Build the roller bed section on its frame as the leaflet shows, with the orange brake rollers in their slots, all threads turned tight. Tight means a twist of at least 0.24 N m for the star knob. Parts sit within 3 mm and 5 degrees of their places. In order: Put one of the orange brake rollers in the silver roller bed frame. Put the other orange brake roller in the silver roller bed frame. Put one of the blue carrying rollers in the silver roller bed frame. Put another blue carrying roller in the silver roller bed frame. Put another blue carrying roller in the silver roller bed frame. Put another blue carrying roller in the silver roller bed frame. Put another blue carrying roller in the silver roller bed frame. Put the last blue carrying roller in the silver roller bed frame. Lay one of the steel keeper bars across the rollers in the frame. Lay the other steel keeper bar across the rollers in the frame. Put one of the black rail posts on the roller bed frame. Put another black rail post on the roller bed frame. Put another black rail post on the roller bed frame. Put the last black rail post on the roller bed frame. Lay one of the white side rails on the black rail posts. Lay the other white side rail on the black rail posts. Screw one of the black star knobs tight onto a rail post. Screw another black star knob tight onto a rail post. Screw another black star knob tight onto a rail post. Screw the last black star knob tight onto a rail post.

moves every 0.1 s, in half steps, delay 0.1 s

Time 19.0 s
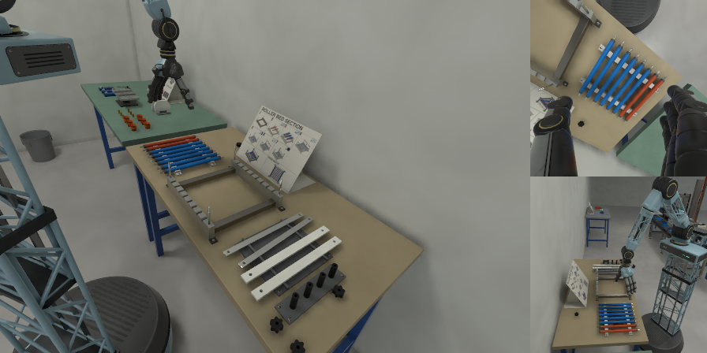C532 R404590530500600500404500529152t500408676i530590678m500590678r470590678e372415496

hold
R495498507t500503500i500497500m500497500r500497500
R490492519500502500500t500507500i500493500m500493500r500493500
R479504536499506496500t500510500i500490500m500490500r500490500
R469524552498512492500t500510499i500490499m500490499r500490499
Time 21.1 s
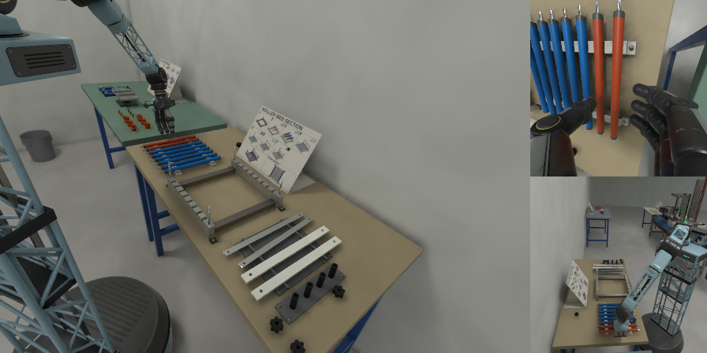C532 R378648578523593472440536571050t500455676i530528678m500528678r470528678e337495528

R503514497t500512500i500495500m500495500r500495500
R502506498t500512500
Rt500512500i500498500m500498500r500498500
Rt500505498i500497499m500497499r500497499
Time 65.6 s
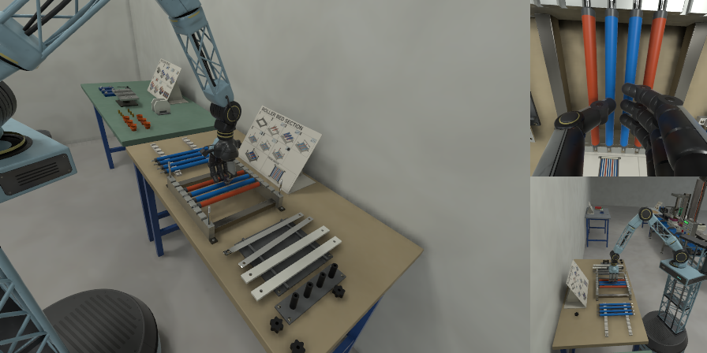C532 R472640466501600499435501576007t500483676i530514678m500514678r470514678e428473424

R420484598488500491500t500493500e467498553
R418490601485500489500t500496500e476508555
R422496598487500489500e474514564
R427498593487500489500e458514577
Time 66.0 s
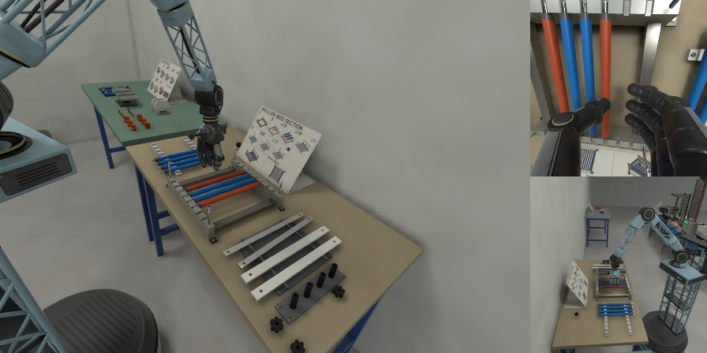C532 R456636486507599491436512576025t500474676i530523678m500523678r470524678e421472435

R425498595487500489500
R420500600487500489500
R418504601488500491500
R418506601490500490500
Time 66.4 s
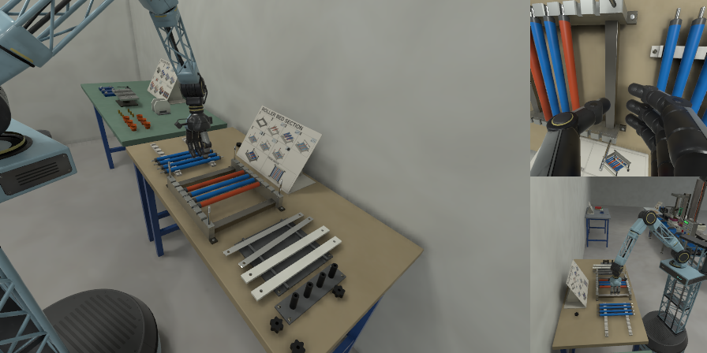C532 R440636505515597481437524574026t500474676i530524678m500524678r470524679e410475452

R418510601492500492500
R417512603492498494500
R422516598495498495500e458552569
R427518593497500497500
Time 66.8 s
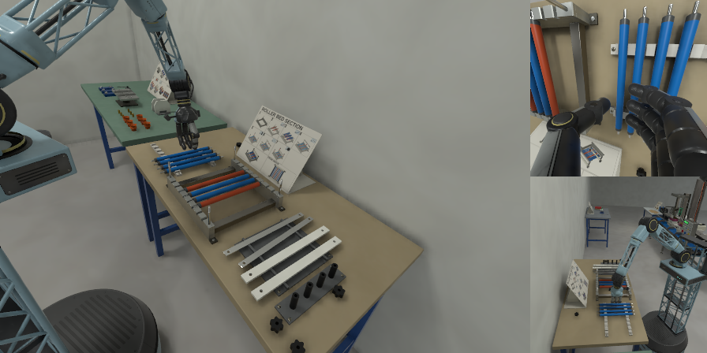C532 R423638526521595475439533572026t500474676i530524678m500524678r470524679e399483470

R438522578498500498500
R447524564
R464530541
R483532522502500500500
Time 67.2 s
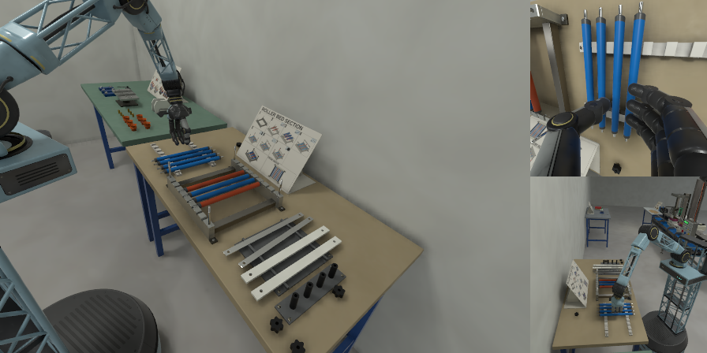C532 R409642542522593472439536571026t500474676i530524678m500524678r470524679e392494481

R495528507
R502522500
R502512498
hold
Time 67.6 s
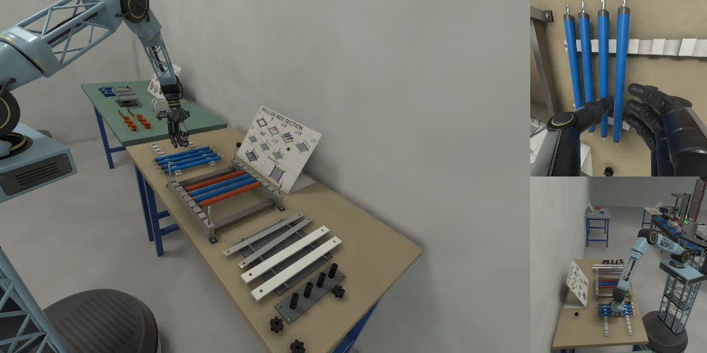C532 R407648545522594473439535571026t500474676i530524678m500524678r470524679e390499485

hold
hold
hold
R501512496500500498500
R500528492
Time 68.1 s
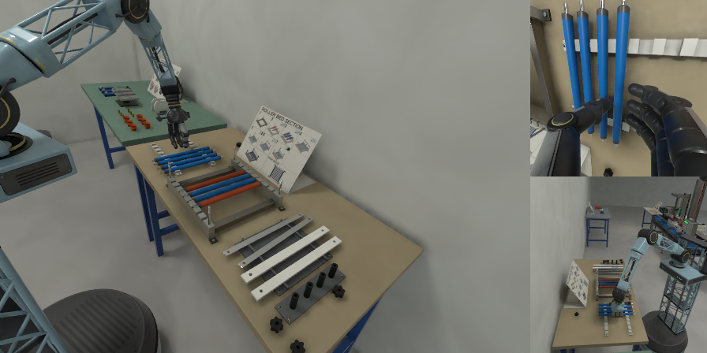C532 R407649545522594473439535571026t500474676i530524678m500524678r470524679e390499485

R501540487
R506542488
R508532490
R505520495t500502500i500498500m500498500r500497500
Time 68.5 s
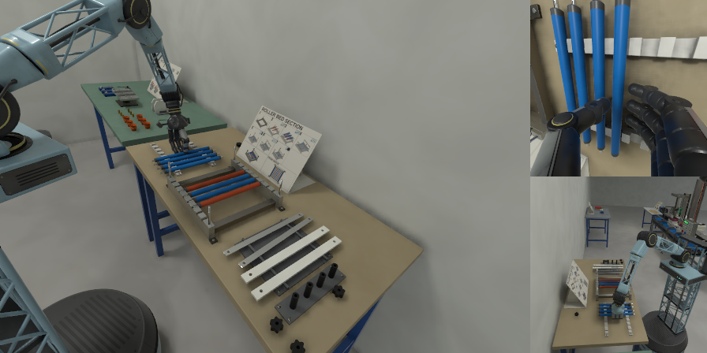C532 R408657543523593472440536571026t500474676i530524678m500524678r470524679e390503487

R502510498t500505500i500495500m500495500r500494500
R500506498i500495500m500495500
Rt500505500i500494500m500494500r500494500
Rt500499500i500494500m500494500r500494500
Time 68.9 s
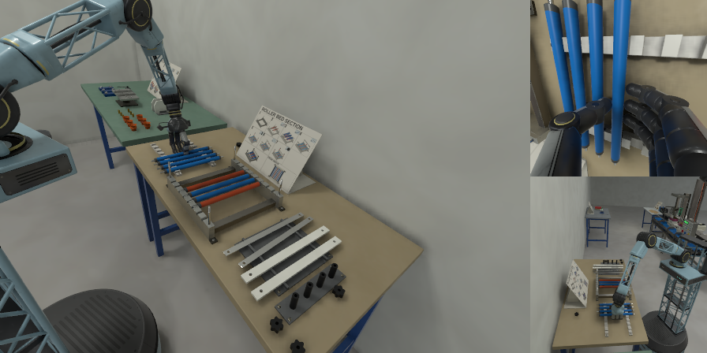C532 R409659542523593473440536571018t500477676i530519678m500519678r470519679e391505488

Ri500494500m500499500r500499500
Rt500504499i500499499m500498499r500497499
Rt500511496i500498498m500497498r500496498
Rt500517494i500496497m500493497r500493497
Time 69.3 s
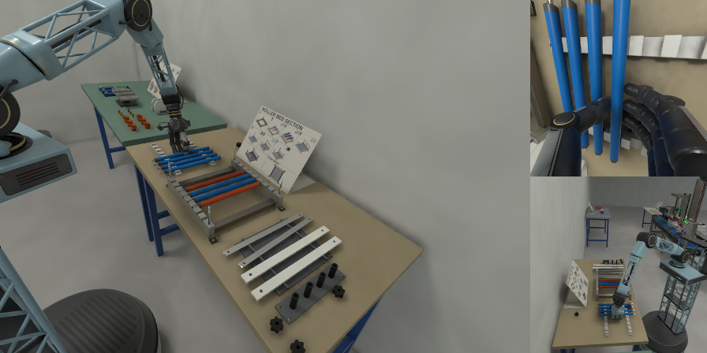C532 R408659542523593473440536571018t500476676i530517679m500517678r470517679e391505488

R502496500t500516494i500493497m500492497r500493497
R502484498r500492497
R503468495
R511448485
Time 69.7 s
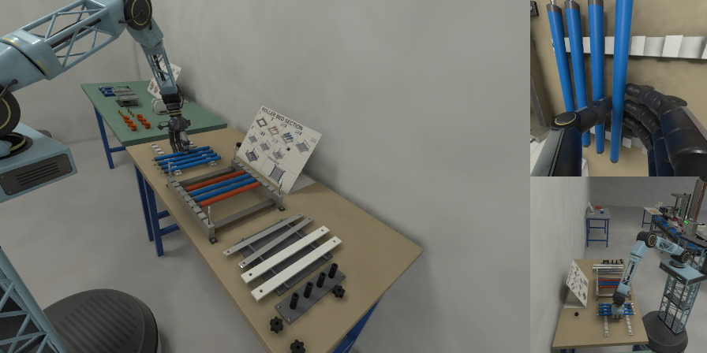C532 R409657542523593473440536571015t500479675i530518678m500517678r470517678e391504487

R524432472e518446461
R542422451
R555422434
R563426424
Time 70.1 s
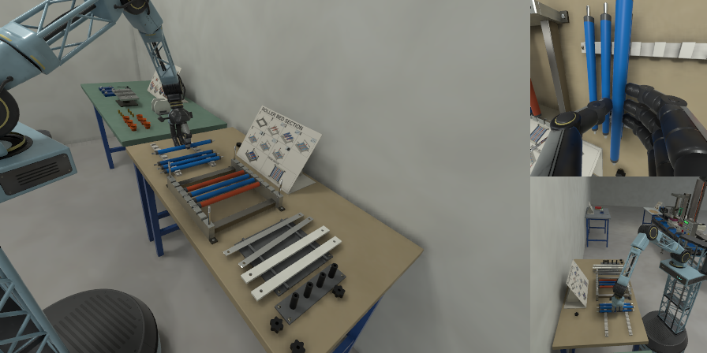C532 R417641533523594473440535571015t500479675i530518678m500517678r470517678e395489476

R566432419
R569440414
R570448412
R574458411
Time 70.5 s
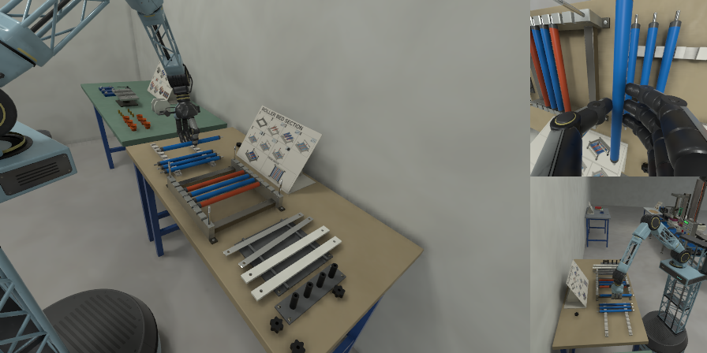C532 R431629516523594474439535571015t500479675i530518678m500517678r470517678e399475461

R576468409
R576486409
R574504409e537488455
R566528419
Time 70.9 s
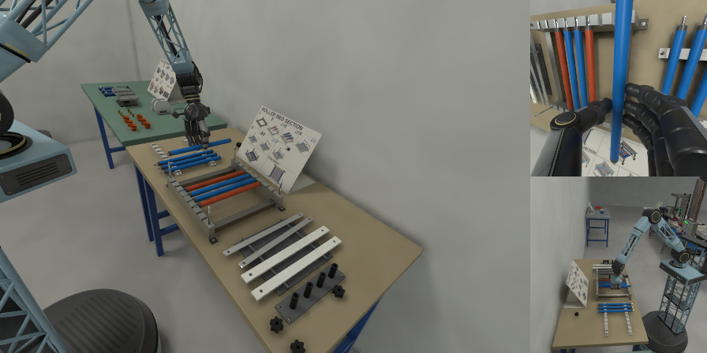C532 R444625499523594473439535571015t500479675i530518678m500517678r470517678e403469452

R556546430
R540556450
R527554467
R516548480
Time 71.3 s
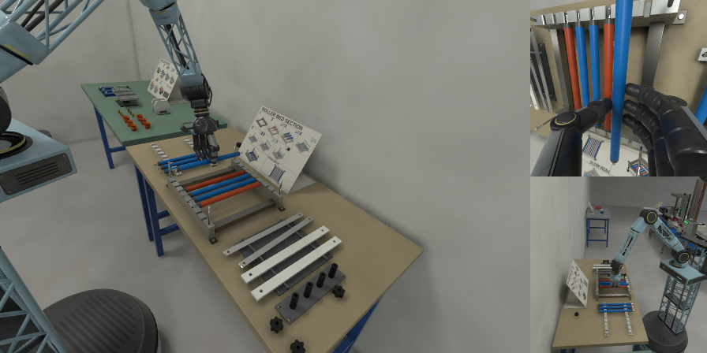C532 R455635486523594473439535571015t500479675i530518678m500517678r470517678e411472448

R509538488
R503528495
R500516500
R500508500
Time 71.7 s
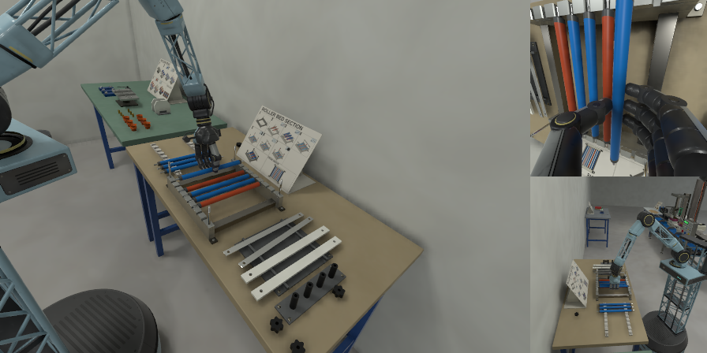C532 R457642484523593473440536571015t500479675i530518678m500517678r470517678e414477451

hold
hold
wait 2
R500508500
R502520502
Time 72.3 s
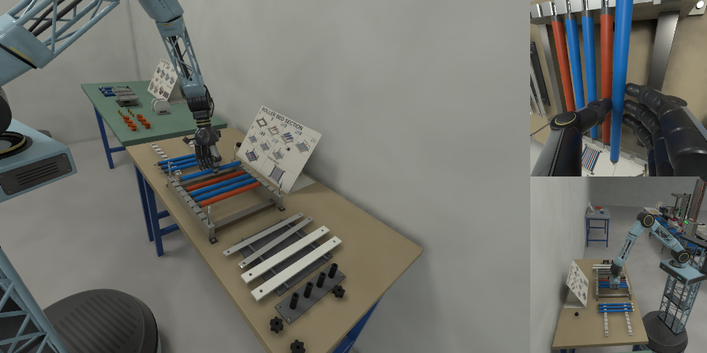C532 R457643484523593473440536571015t500479675i530518678m500517678r470517678e414478452

R504528501
R502528500500498500500t500510496i500494498m500494498r500494498
R500524498t500504499i500498499m500498499r500498499
R500516500t500499500i500501500m500501500r500501500
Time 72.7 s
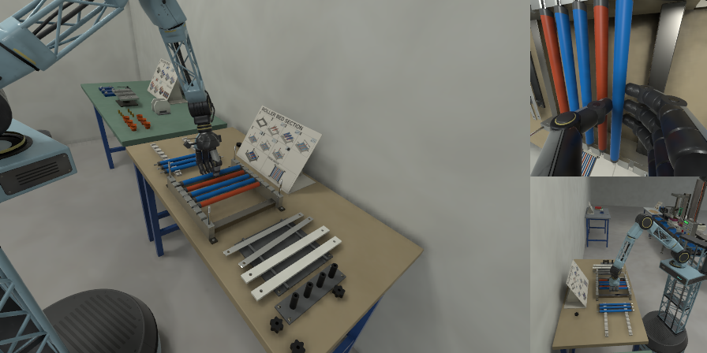C532 R458649484523593473439536571016t500478675i530518678m500517678r470517679e415482455

R500506502
Rt500499500i500501500
Rt500498500m500501500r500501500
Rt500497500i500502500m500502500r500502500
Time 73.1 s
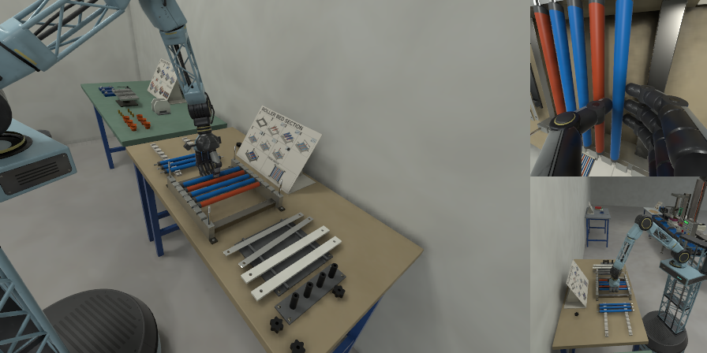C532 R458650484523593473439536571018t500478675i530520678m500519678r470519679e416483456

hold
Ri500501500
Rt500497501
R500500500t500496501
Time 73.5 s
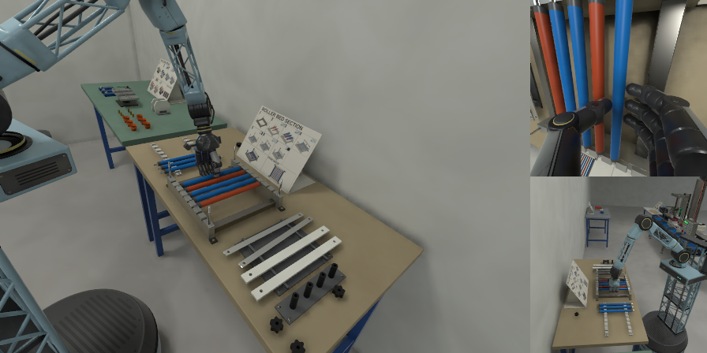C532 R458650484523593473439536571021t500477675i530521678m500521678r470521679e416483456

R497488503
R494474508t500495501i500501500m500501500r500501500
R482458521i500502500m500503500r500503500
R471452535t500499500r500503499
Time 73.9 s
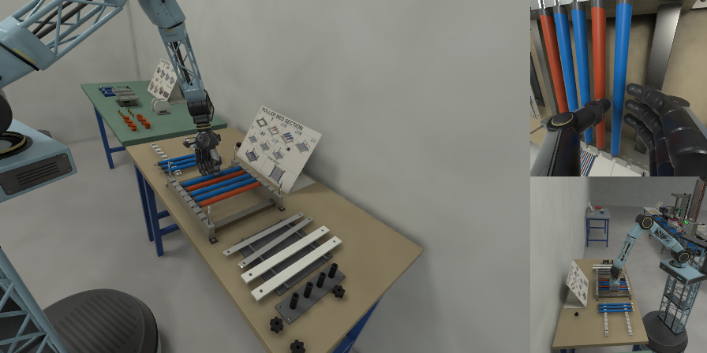C532 R457647485523593473439536571025t500473676i530521678m500521678r470521679e415481455

R451458556t500501500i500502500
R439466575e471492517
R428476588
R424484591498502500500
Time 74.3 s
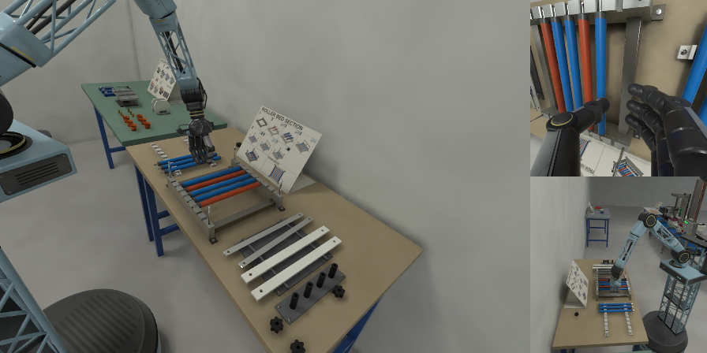C532 R446638498524593473439536571027t500473676i530523678m500524678r470524678e409477456

R423494592
R421498594
R423504594500500502500
R424508591
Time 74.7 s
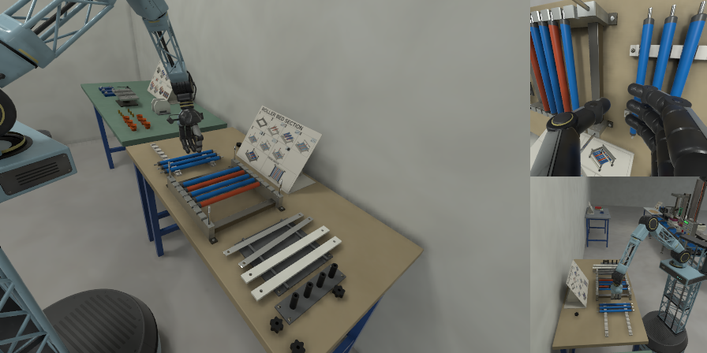C532 R430637517523593472439536571027t500474676i530524678m500524678r470524678e401480465

R433514583
R439518574
R451524556e484536537
R463528543502500500500e490534529
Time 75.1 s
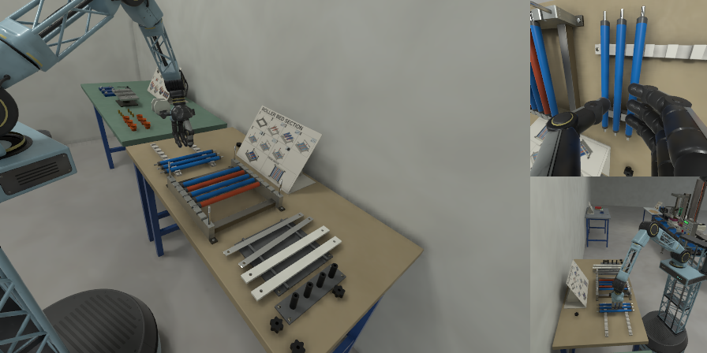C532 R416640534522593472439536571027t500474676i530524678m500524678r470524678e395488475

R481532523
R492532510
R500526500
R503518497
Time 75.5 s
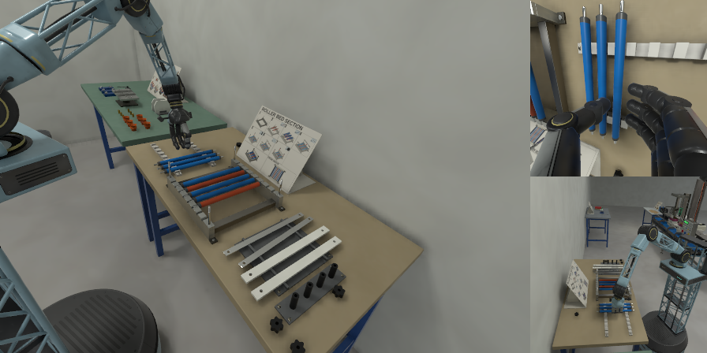C532 R412647538523593472440536571027t500474676i530524678m500524678r470524678e393494481

R503508497
hold
hold
R505514493
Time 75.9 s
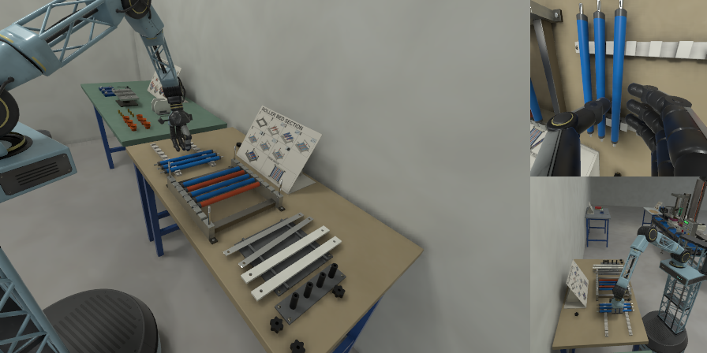C532 R412648538523594473439535571027t500474676i530524678m500524678r470524678e394496481

R507528486
R509540484
R509542486
R508534490
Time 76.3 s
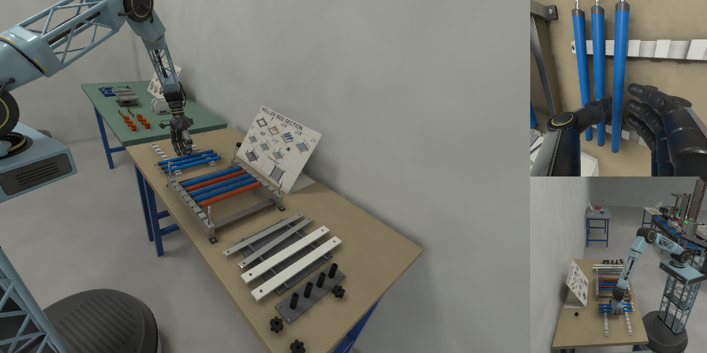C532 R414654535522594473440535571027t500474676i530524678m500524678r470524678e395498482

R505522493t500501500i500498500m500497500r500499500
R503512495t500505500i500494500m500494500r500495500
R502506498
Rt500504500i500494499m500494499r500495500
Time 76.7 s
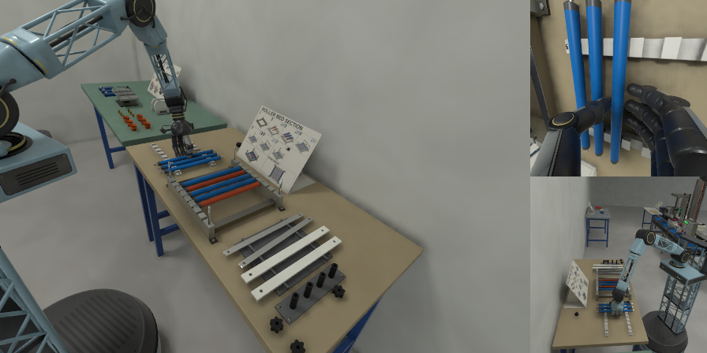C532 R415659534523594473439535571019t500477676i530519678m500519679r470521678e395501484

Rt500499500i500494500m500494500r500495500
R500500500500502500500i500499500m500499500r500495500
Rr500495500
Rt500505499i500498499m500498499r500500499
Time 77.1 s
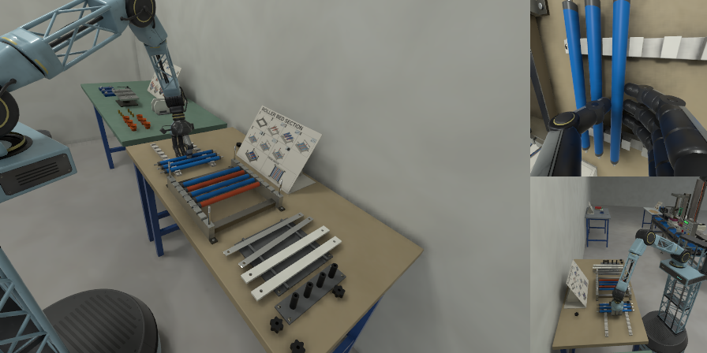C532 R415659534522594473440535572018t500476676i530517679m500517679r470517678e395501484

Rt500511497i500495498m500494498r500497498
R502498498t500516495i500492497m500492497r500495497
R502484498i500492497m500491497r500493498
R503464495t500514495i500491497r500492498
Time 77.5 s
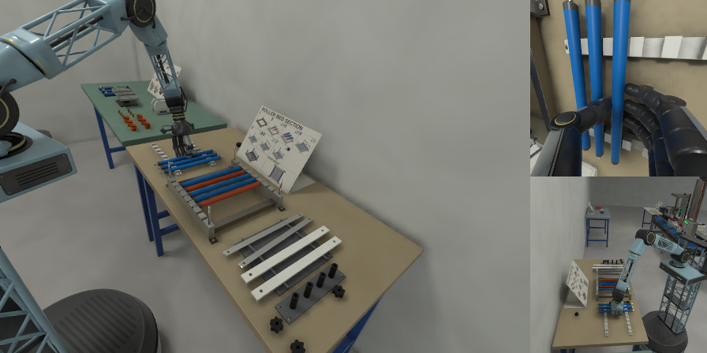C532 R415658534522594472440535572015t500478676i530517678m500517678r470518678e395501483

R513438485
R524422470r500492497
R542412449
R555410434
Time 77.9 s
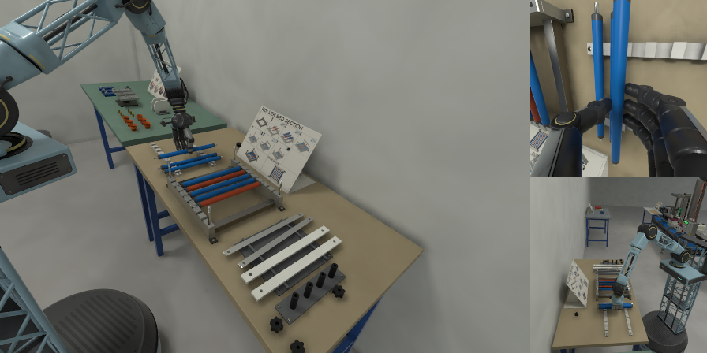C532 R419646530523594473440535572015t500478676i530517678m500517678r470517678e396492478

R564412422
R567420417e526430418
R572434412
R576448409498500500500
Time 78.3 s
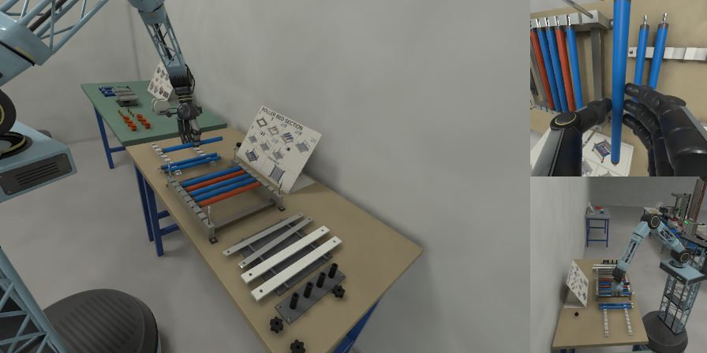C532 R434627511523594473440535572015t500478676i530517678m500517678r470517678e401473458

R573470414
R563492424
R551520437
R540544450
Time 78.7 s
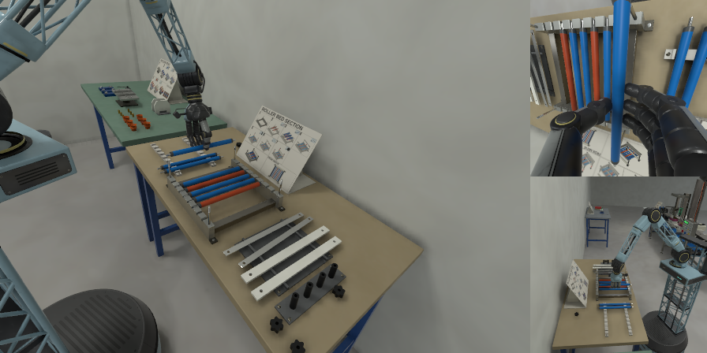C532 R447625495522594473440535572015t500478676i530517678m500517678r470517678e406468448

R525560467
R511564487
R503558497
R500546500
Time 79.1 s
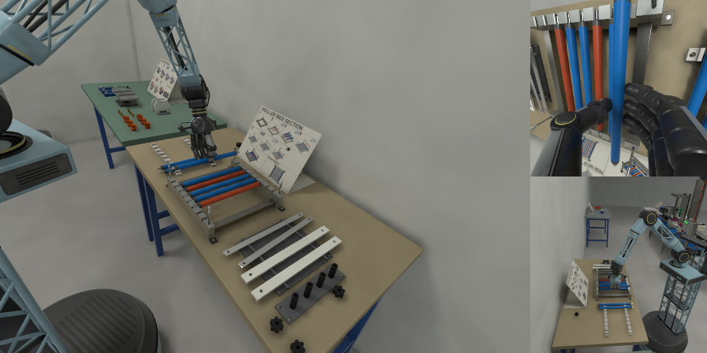C532 R451637491522594472440535572015t500478676i530517678m500517678r470517678e410474451

R500532500
R500520498
R500510500
hold
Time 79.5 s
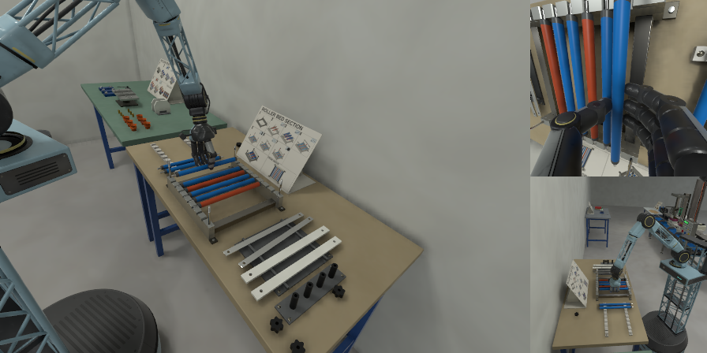C532 R451643491522594472440535572015t500478676i530517678m500517678r470517678e411479456

hold
hold
R498508500
R498520498
R498528498
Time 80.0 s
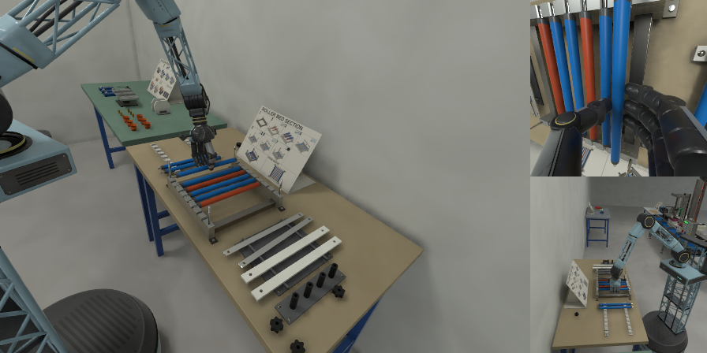C532 R451644491522594473440535572015t500478676i530517678m500517678r470517678e411479456

R500528498t500510496i500494498m500493497r500494498
R500522500t500503499i500498499m500498499r500498499
R500516500t500499500i500501500m500501500r500500499e505510505
Rr500501500e504504501
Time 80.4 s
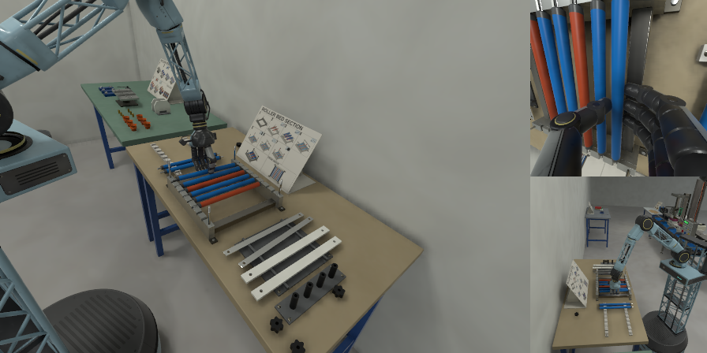C532 R451649491522594472440535572016t500477676i530516678m500517678r470518678e413483459

Ri500501500m500501500
R500502498502500500500t500499500i500501500m500501500r500501500
Rt500497500i500503500m500503500r500502500
hold
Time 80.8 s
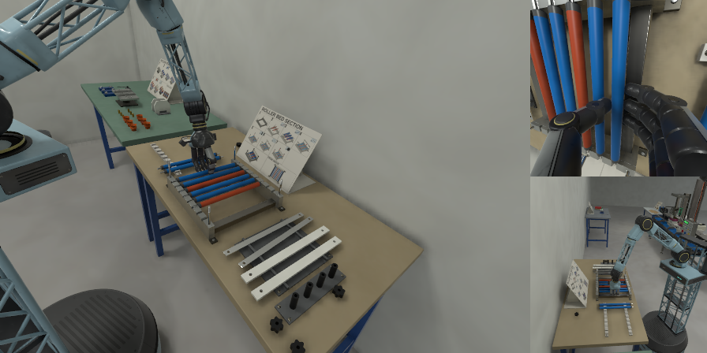C532 R451650491523594473440535572018t500477676i530518678m500519678r470519678e413484459

Rt500497500i500502500m500502500r500502500
R499502496
Rt500497501
hold
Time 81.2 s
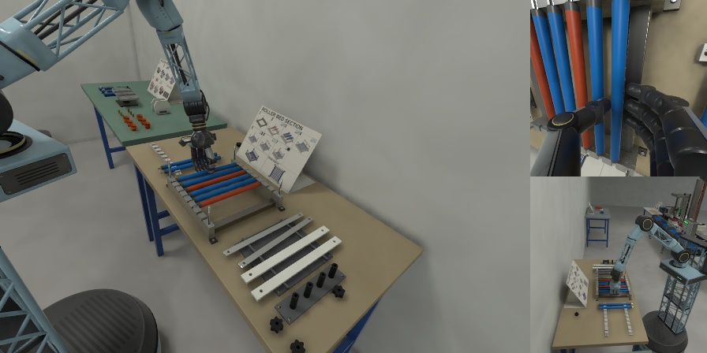C532 R451650491523594473440535572022t500476675i530520678m500521679r470521678e413483459

R499500496t500497501
R497498497498500500500
R497496497t500498501i500497500m500496500r500497500
Ri500495500m500494500r500495500
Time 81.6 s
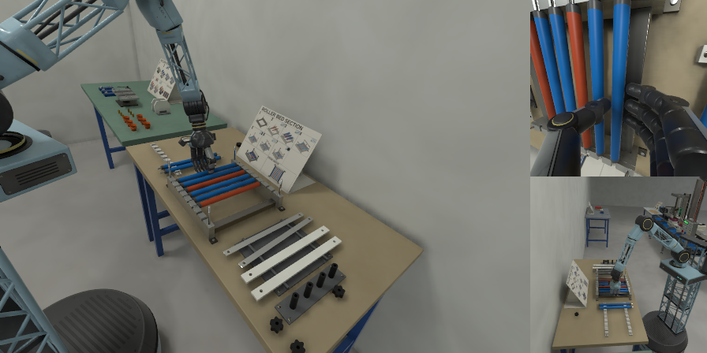C532 R450650491523593473440536571023t500475675i530520678m500521679r470521678e413483459

Rt500499500i500495500
Ri500495500m500497499r500495500
Ri500498500m500500499r500495500
Rt500501500m500497499r500499500
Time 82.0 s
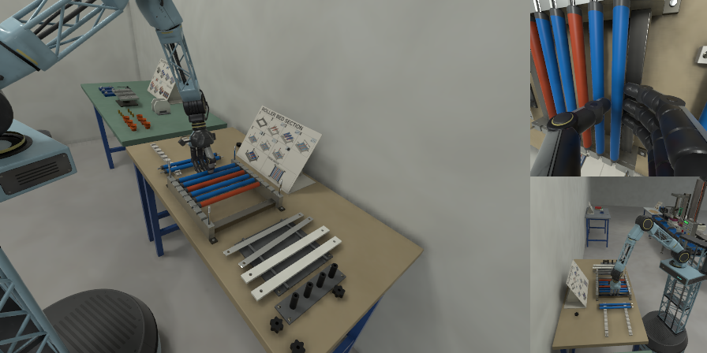C532 R450650491523593473440536571019t500474676i530516679m500516679r470516678e412483459

Rt500506499i500497499m500495499r500498499
Rt500511497i500494498m500493498r500495498
Rt500514495i500492497m500491497r500493497
Rr500493497
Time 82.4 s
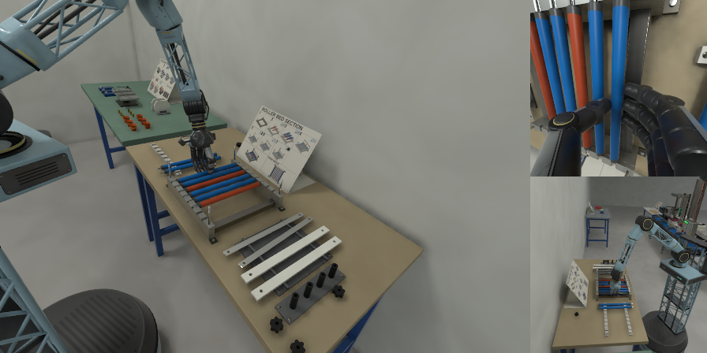C532 R450650491523594473440535571015t500477675i530515678m500515678r470516678e412483459

Ri500491497m500490497r500492497
Rt500512496
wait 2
R502490500
R502478500502500500500
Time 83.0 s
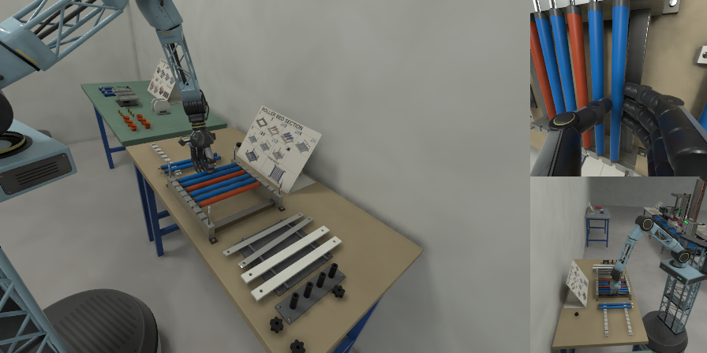C532 R450650491522594473440535572014t500477675i530515678m500515678r470515678e413483459

R502472498502500498500
R500472500
R498478502502498498500
R500484502
